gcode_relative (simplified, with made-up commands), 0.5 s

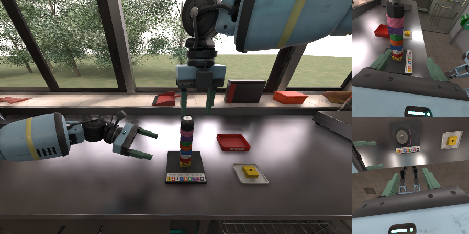R 470 -58 358, 0 -1 -100, 13 -99 1, 60. L 498 90 196, -3 -93 -36, -99 6 -8, 90. Base. Camera 170 0 512, 86 0 -50, 0 -100 0

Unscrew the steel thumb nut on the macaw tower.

T1 G91 G1 X64.2 Y8.9 Z-18.8 A-0.2 B-0.5 C-58.6 S60.4
T2 G91 G1 X39.4 Y-53.4 Z-80.1 A-16.3 B5.0 C4.8 S84.0
